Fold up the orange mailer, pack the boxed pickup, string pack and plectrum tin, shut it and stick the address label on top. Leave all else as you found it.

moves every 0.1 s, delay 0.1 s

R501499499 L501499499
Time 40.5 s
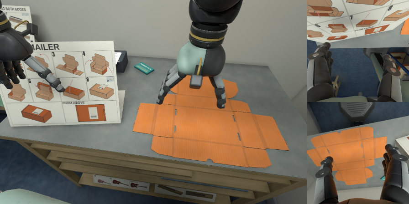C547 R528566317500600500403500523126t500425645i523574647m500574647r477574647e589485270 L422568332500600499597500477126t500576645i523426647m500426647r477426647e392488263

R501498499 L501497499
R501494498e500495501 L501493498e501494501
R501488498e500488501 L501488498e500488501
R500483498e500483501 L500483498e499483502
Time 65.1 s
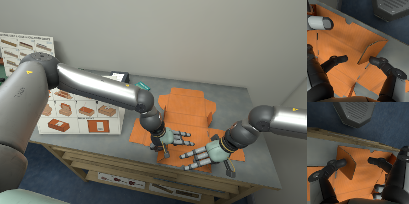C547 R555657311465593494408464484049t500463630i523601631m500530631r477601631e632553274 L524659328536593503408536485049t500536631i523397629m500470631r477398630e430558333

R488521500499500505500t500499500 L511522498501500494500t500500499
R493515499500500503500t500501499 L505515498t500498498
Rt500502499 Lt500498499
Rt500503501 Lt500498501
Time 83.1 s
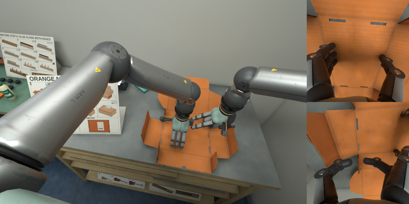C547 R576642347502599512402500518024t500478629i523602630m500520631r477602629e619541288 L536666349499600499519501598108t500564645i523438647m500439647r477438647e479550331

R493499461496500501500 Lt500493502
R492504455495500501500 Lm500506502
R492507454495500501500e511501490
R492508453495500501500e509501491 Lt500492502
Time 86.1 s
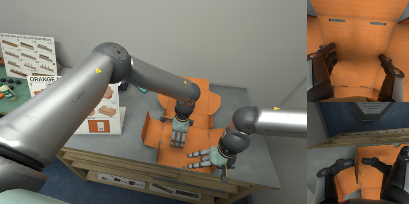C547 R568659309500600500402500518015t500482629i523601630m500515631r477602629e626551283 L536667349499600499519501598108t500564645i523438647m500438647r477437646e479550331

Rt500503500m500495500 Lt500492501
Rt500504500m500495500
Rt500504500m500495500
Rt500504500m500495500
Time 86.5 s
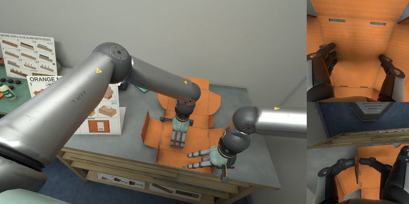C547 R568659309500600500402500518006t500486629i523601630m500509631r477602629e626551283 L536667349499600499519501598108t500564645i523438647m500438647r477437646e479550331

Rt500505500m500495500
Rt500505500m500497500 Lm500505501
Rt500501498i500501499m500497498 Lr500523503
Rt500503496i500498501m500493494r500497502
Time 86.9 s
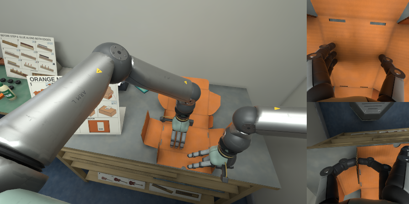C547 R568658309500600500402500518000t500489630i523601630m500506632r477602629e626551283 L536667349499600499519501598108t500564645i523438647m500438647r477437646e479551331

R500500502t500505495i500495504m500489492r500494505
R501496506i500493506r500494505
R502490510t500506496i500494504m500490494r500494505
R503488515t500506497i500496503r500494505
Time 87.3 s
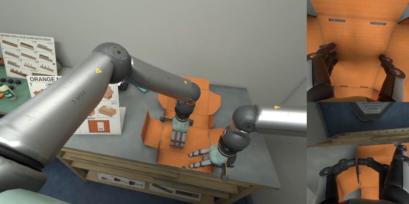C547 R568657310500600500402500518000t500489628i523594637m500505630r477597634e626551283 L536667349499600499519501598108t500564645i523438647m500438647r477437646e479550331

R503488517i500497502m500489494r500493505
R503490518i500495503r500494504
R503493519t500507496i500497502
R503495520i500497502m500489493r500496502 Lt500491502
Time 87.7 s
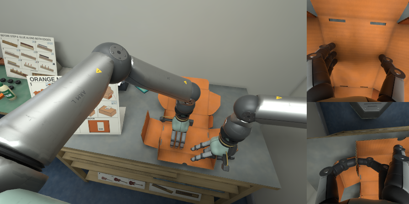C547 R569653316500600500402500518000t500489629i523588640m500505631r477589640e625548283 L536667349499600499519501598108t500564645i523438647m500438647r477438646e479551331

R504497521i500497502r500496502
R504499521i500498501r500496502 Lm500504501r500524503
R504501520r500495503
R504505521
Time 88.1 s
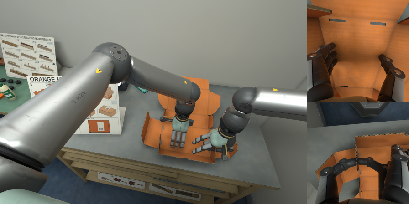C547 R571652324500600500402500518000t500489629i523585642m500505631r477585642e623547285 L536667350499600499519501598108t500564645i523438647m500438647r477438646e479551331

R504510523i500499501r500496502e490503509
R504514523e489504510
R504516520
R503513513i500503498r500499500
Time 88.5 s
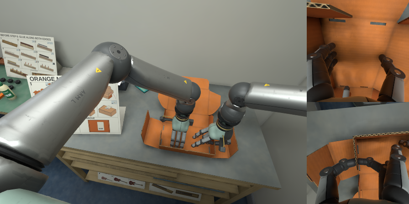C547 R572656333500600500402500518000t500489628i523585642m500505630r477580644e619548289 L536667350499600499519501598108t500564645i523438647m500438647r477438646e479550331

hold
R501504501r500498500
Lt500490502
L499515498t500492501i500502500r500516502
R501503502 L499505498t500493500i500505500m500506500r500509501
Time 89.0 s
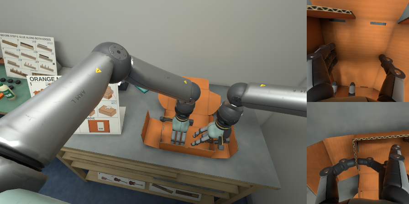C547 R573657335500600500402500518000t500489628i523586642m500505630r477578645e618550290 L536667349499600499519501598108t500564645i523438647m500438647r477438646e479550331

R502504504 L499491499t500490500i500508500m500509500r500510500
L498478501502501501500t500488500i500510500m500511500r500511500
L498468502502504500500i500511500m500510500r500509500
R499500497 L497466502501506500500t500494500i500512500m500511500r500510500
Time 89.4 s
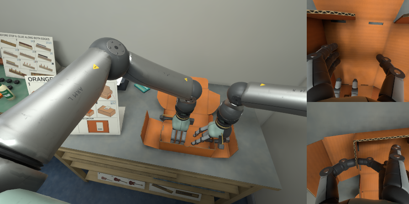C547 R573658335500600500402500518000t500489628i523586642m500505630r477578645e616550288 L535662348498600500520501598091t500556645i523445646m500446647r477447647e477546329

L496468505500507501500t500495500i500512500m500511500r500511500
L496472508500510501500t500494500i500512500m500512500r500511500
L496475509499512500500t500492500i500512500m500512500r500511500
Rt500506497m500488492 L494480512498516500500t500491500i500512500m500512500r500512500
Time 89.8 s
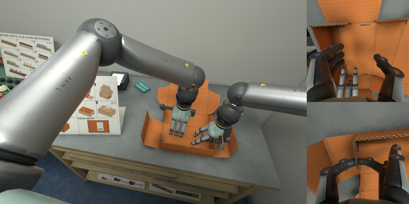C547 R573658336500600500402500518000t500489628i523586642m500505630r477578645e617550289 L534648351498600501531500595073t500550645i523459646m500459647r477459647e475536330

L493485515498521499500t500491500i500512500m500512500r500512500
L492491516498525499500t500490500i500511500m500511500r500511500e498497500
L491495518498528499500t500489500i500505500m500505500r500505500e498505502
L490498519497529499500t500488500i500504500m500504500r500504500e500509502
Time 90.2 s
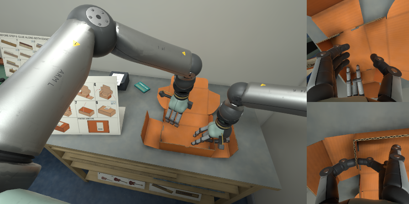C547 R573658335500600500402500518000t500489628i523586642m500505630r477578645e617550289 L531642358499600499559502581049t500540645i523473647m500473647r477473647e473531329

L490498520497530499500t500488500e502511502
L490497520498531500500t500496499i500503499m500504499r500504499e505511501
L490497519498530499500t500487496i500508498m500508498r500509498e508510500
L490498518497530499500t500498500i500500501m500499500r500501500e510511499
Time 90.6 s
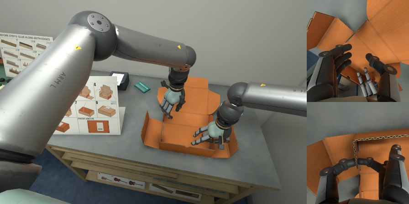C547 R573658335500600500402500518000t500489628i523586642m500505630r477578645e617550288 L527641367499600495589504546034t500529645i523477646m500477647r477476647e472535330

L490497519497531499500t500498500i500500501m500499500r500500501e514514498
L491497519497530499500t500501502i500497501m500496501r500496501e517515497
L491499517498528499500t500500501i500498500e519516495
L493505513499523500500e517516497
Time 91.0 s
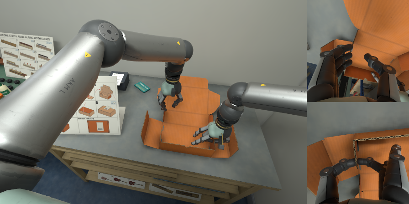C547 R573658335500600500402500518000t500489628i523586642m500505630r477578645e617550288 L523640375497600491600503502029t500525644i523479647m500478646r477479647e477539329

L494512507499516500500e515519497
L496518501e509520498
L496523497500502500500e504519501
L497525496e505522500
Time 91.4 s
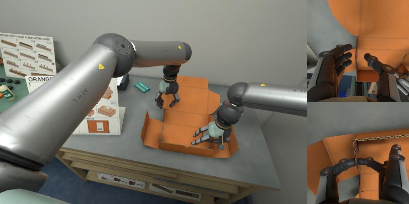C547 R573658335500600500402500518000t500489628i523586642m500505630r477578645e617550288 L521644380495599490597502477030t500525645i523477647m500477646r477477647e481545328

L497526496e506524499
L498526495e506524498
L498525495e505522496
L498515496e505515498
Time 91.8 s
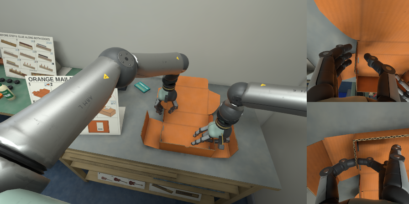C547 R573658335500600500402500518000t500489628i523586642m500505630r477578645e617550288 L521656378495599490597503477030t500525645i523477647m500477646r477477647e482554328

L498504498
hold
hold
hold
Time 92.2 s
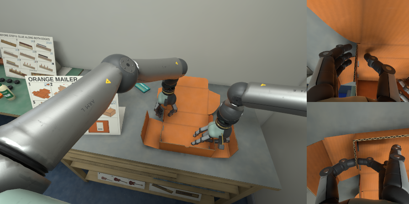C547 R573658335500600500402500518000t500489628i523587642m500505630r477578645e617550288 L520660378495599490597503477030t500525645i523477647m500477646r477477647e482557328

hold
hold
L498498497
hold
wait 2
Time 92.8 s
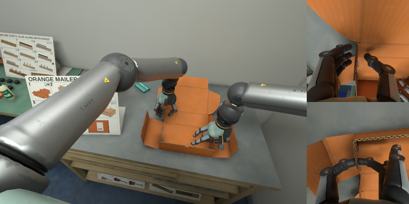C547 R573658335500600500402500518000t500489628i523587642m500505630r477578645e617550288 L520660378495599491597503477030t500525645i523477647m500477646r477477647e481556328

Lt500497500i500503500m500503500r500503500
Lt500495500i500505500m500505500r500505500
Lt500495500i500505500r500505500
Lt500495500i500505500m500505500r500505500
Rt500506498m500487491 Lt500495500i500505500m500505500r500505500
Lt500495500i500505500m500505500r500505500
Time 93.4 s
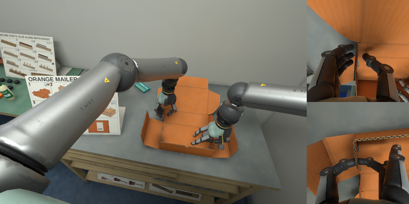C547 R573658335500600500402500518000t500489628i523587642m500505630r477578645e617550288 L520660378495599490597503477020t500520645i523482647m500482646r477482647e481556328

Lt500495500i500505500m500505500r500505500
Lt500495500i500505500m500505500r500505500
Lt500495500i500505500m500505500r500505500
Lt500495500i500505500m500505500r500505500
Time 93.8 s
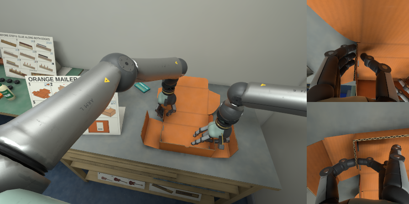C547 R573658335500600500402500518000t500489629i523587642m500505630r477578645e617550288 L520660378495599490597503477009t500515645i523487647m500488647r477488647e481556328

Lt500495500i500500499m500505500r500506500
Lt500495500i500499499m500505500r500506500
L497501495503500500500t500495500m500501500
L496499491509500499500t500493497i500506499m500505498r500504498e466493511
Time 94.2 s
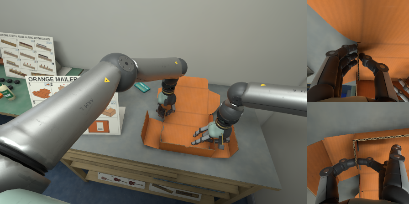C547 R573658335500600500402500518000t500489629i523587642m500505630r477578645e617550288 L520660378495599491597503477001t500510645i523489647m500492647r477494647e481556328

L496495489515499497500t500484491i500512496m500510495r500508495e452492516
L497493489517499496500t500476485i500517494m500515492r500512493e457492511
L497494489518500496500t500477486i500515494e466492507
L498497489518500497500t500477486m500515493r500514493
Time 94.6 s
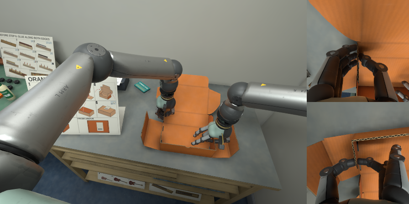C547 R573658335500600500402500518000t500489629i523587642m500505630r477578645e617550288 L519659374498599510598504479000t500508644i523491646m500493647r477494646e464552333

L500497489517500497500
L499498489517500497500i500514494r500514494
L499500489517500496500
L498501489517500496500
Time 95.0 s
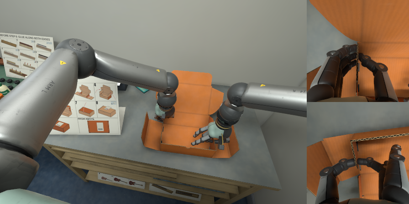C547 R573658335500600500402500518000t500489629i523587642m500505630r477578645e617550288 L519658371502593536598505480000t500507644i523491647m500493646r477495646e455550335

L498501489517501497500
L499502489517501497500
L499504489518500497500
L499506490518500498500
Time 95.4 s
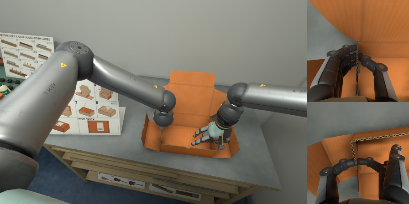C547 R573658335500600500402500518000t500489629i523587642m500505630r477578645e617550288 L518658367507581559598505481000t500507644i523491647m500493646r477495646e454553335

L498509490517500498500
L498511490517500497500
L499512491514500498500
L499511495507500499500
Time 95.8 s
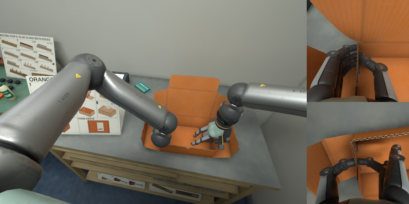C547 R573658336500600500402500518000t500489629i523587642m500505630r477578645e617550289 L517659364510561578598505483000t500507644i523491647m500493646r477495646e461562334

hold
hold
L499511499497500501500
L499513498495500501500
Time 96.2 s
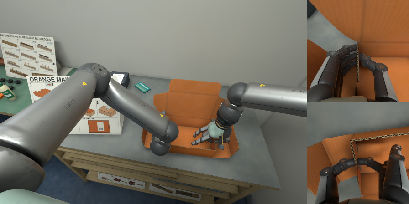C547 R573658336500600500402500518000t500489629i523587642m500505630r477578645e617550290 L518660363511555583598505483000t500507644i523491646m500493646r477494646e462566334

L499513498495500501500
hold
hold
L500513499499500501500
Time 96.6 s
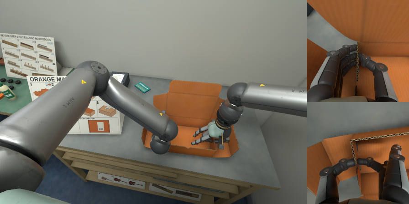C547 R573658337500600500402500518000t500489629i523587642m500505630r477578645e617550290 L518660364511557581598505483000t500507644i523491646m500493646r477494647e462565335

L500513499500500501500
L499514499501500501500
L499514499501500501500
hold
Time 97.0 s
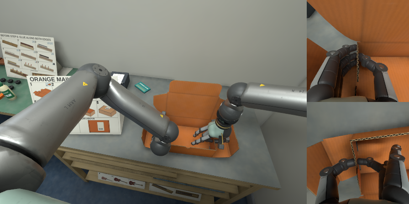C547 R573658337500600500402500518000t500489629i523587642m500505630r477578645e617550290 L518660364511555583598505483000t500507644i523491646m500492646r477494647e463567334

hold
Rt500505498m500490493
Rt500502500i500501500m500496498
Rt500499500m500501500
hold
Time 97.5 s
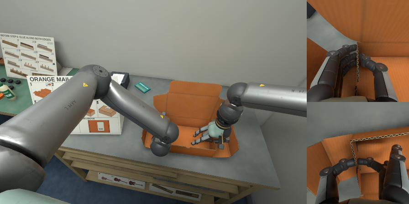C547 R573658337500600500402500518000t500489629i523587642m500505631r477578645e617550290 L518660363511554583598505483000t500507644i523491646m500492646r477494647e463568334

Rt500499500m500501500
Rt500499500i500498501m500501500
Rt500496500i500501500m500504500r500503499
Rt500492500i500506496m500510500r500510495
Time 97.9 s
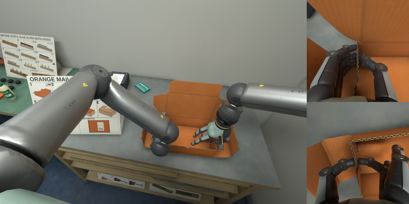C547 R573659336500600500402500518002t500487629i523586642m500507631r477578645e617550290 L518660363511555583598505483000t500507644i523491646m500492646r477494647e462568334

Rt500489501i500512492m500512500r500514493
Rt500489500m500512500r500514492
Rt500492501i500509493m500509500r500512492
Rt500496500i500507494r500511492
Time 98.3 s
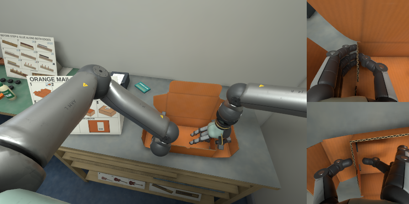C547 R573659336500600500402500518024t500477629i523596635m500519631r477592637e617550290 L518660363511555583598505483000t500507644i523491646m500492646r477494647e462567334

Rt500499500r500508493
hold
R500496500r500502498
R500478501r500504496
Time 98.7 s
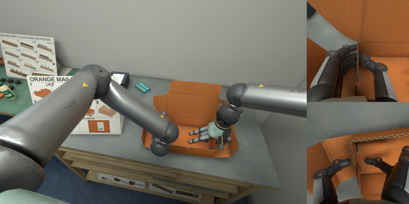C547 R573659336500600500402500518030t500475629i523602630m500523631r477599632e617550290 L518660363511555583598505483000t500507644i523491646m500492646r477494647e462567334

R501458501500499500500r500504496
R503452501500496501500r500504496
R507455501499493503500
R516464500499485507500r500504496
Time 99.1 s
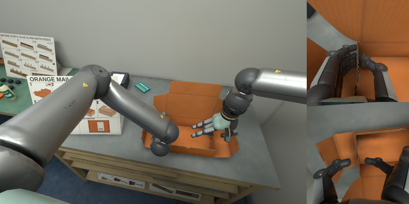C547 R574641336499600501401499514030t500475629i523602629m500523631r477599632e620542287 L518660363511555583598505483000t500507644i523491646m500492646r477494647e463568334

R524471501499477511500e519484477
R528476501498473512500e516486479
R526479501499474511500e511490484
R516487501499483507500
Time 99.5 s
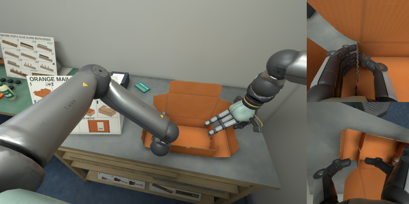C547 R584628336484599496403484480030t500475629i523602629m500523631r477599632e627535278 L518660364511555583598505483000t500507644i523490646m500492646r477494647e462567334

Rr500504496
hold
hold
hold
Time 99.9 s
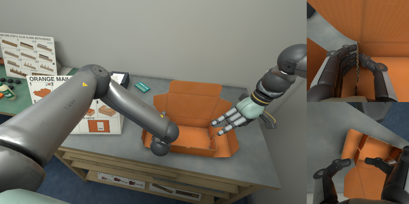C547 R587625336480598494407479470030t500475629i523602629m500523631r477599633e629533276 L518660363511555583598505483000t500507644i523491646m500492646r477494647e462567334

Rr500504496
Rt500499502i500499501m500502502r500503498
Rt500489510i500493506m500512511r500497503
Rt500471517i500483512m500531517r500486509
Rt500457514i500480513m500539514r500477513
Rt500461507i500478512m500534506r500479511
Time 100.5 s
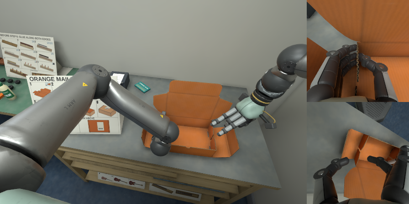C547 R587626336481598494407480470053t500465639i523596635m500536642r477595635e629533276 L518660363511555583598505483000t500507644i523490646m500492646r477494647e462567334

Rt500475500
Rt500487497m500511498
Rt500495498i500497501
hold
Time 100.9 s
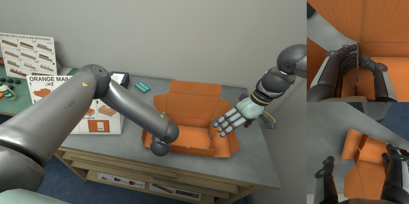C547 R587626336481598494407480470126t500427646i523575646m500570648r477575646e629533276 L518660363511555583598505483000t500507644i523491646m500492646r477494647e462567334

R508501499503490503500t500502500i500496500m500497500r500496501
R523502495508472507500t500506500i500493500m500493500r500492500
R534503492512461509500t500510500i500490500m500490500r500490500
R537503491514457510500t500511500i500490500m500490500r500489500
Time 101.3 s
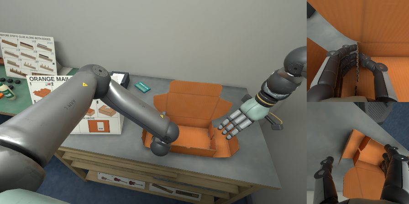C547 R591626335477597495415478452124t500428645i523570647m500569647r477571647e632533272 L518660363511555583598505483000t500507644i523491646m500492646r477494647e463567334

R535503491516457510500t500509500i500490500m500490500r500490500
R532503491517458509500t500508500i500490500m500489500r500489500
R530503493518458508500t500506500i500489500m500489500r500489500e511510483
R527504497520458508500t500506500i500489500m500489500r500489500e507512490
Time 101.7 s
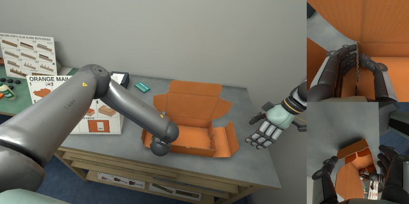C547 R606627331465594499466486407100t500439646i523558647m500556647r477557647e639534261 L518660364511555583598505483000t500507644i523490646m500492646r477494647e462567334

R522506504521459508500t500507500i500489500m500489500r500489500e504513497
R516508511522460507500t500508500i500489500m500489500r500489500
R510511517524460507500t500509500i500489500m500489500r500489500
R505513520526461507500t500509500i500488500m500488500r500488500e493512516
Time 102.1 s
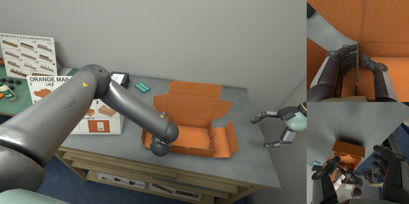C547 R616630332453588502527517405080t500446646i523544647m500543647r477544647e641540259 L517660364511555583598505483000t500507644i523490646m500492646r477494647e462567334

R499516518527462506500t500510499i500490500m500495500r500490500e494514514
R494517516528463505500t500510500i500495500m500495500r500495500
R491520514527465505500t500510500i500496500m500497500r500497500
R487523511525470505500t500510500
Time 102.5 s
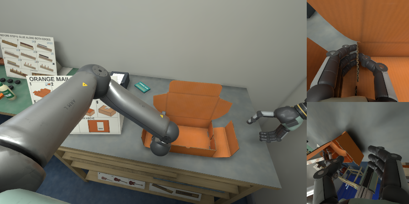C547 R616636340442581506568553449060t500456645i523533647m500534647r477533647e638544266 L517660363511555583598505483000t500507644i523490646m500492646r477494647e462567334

R485529507520478505500t500502499i500497499m500498499r500497499
R485536504511490505500t500510498i500494499m500493499r500493499
R487531502504498505500t500503500i500500499m500499500r500499500
R494515501t500503500i500499500m500499500r500499500
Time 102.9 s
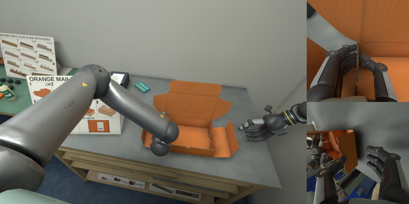C547 R610648343434575508574567490049t500464645i523529646m500530646r477530646e635553270 L518660363511555583598505483000t500507644i523490646m500492646r477494647e462567334

Rt500501500i500503500m500503500r500503500
Rt500501500m500502500
R499500501r500502500
R493506502
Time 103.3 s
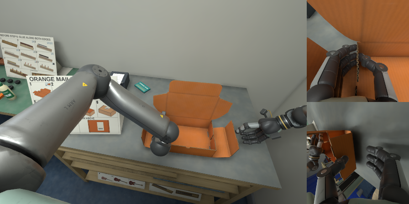C547 R609652343432573509572568491046t500467645i523530646m500530646r477530646e635556270 L518660363511555583598505483000t500507644i523490646m500492646r477494647e462567334

R481517504499500498500
R472520505
R468513505
R468506504
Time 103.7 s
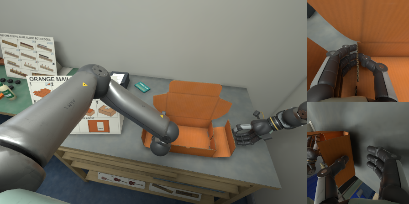C547 R602658344433574508573567490045t500468645i523531646m500531646r477531646e634559272 L517660363511555583598505483000t500507644i523490646m500492646r477494647e462567334

R468502504
R473499504500500503500t500498500
R484494503501500508500t500498501
R493490502503500511500
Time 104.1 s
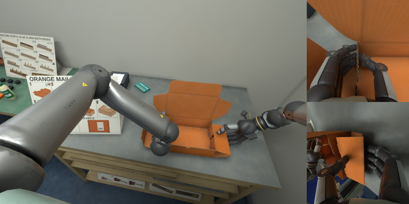C547 R589658346432573508572569491045t500468644i523531646m500531646r477531646e633561273 L518660363511555583598505483000t500507644i523491646m500492646r477494647e462567334

R496486503506500512500t500498501
R493485503507500507500
R488486504509501498500
R484487505510502491500t500501500i500498500
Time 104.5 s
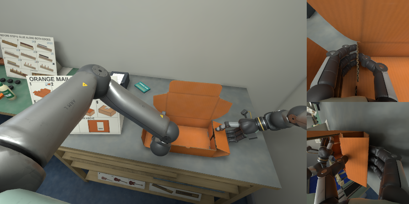C547 R586653347422561513561579496048t500466645i523532646m500532647r477531646e635563269 L517660363511555583598505483000t500507644i523490646m500492646r477494647e462567334

R484490504510502487500m500499500
R484494504510502485500
R485497503511503484500t500502499i500496500m500498500
R486499502511504485500
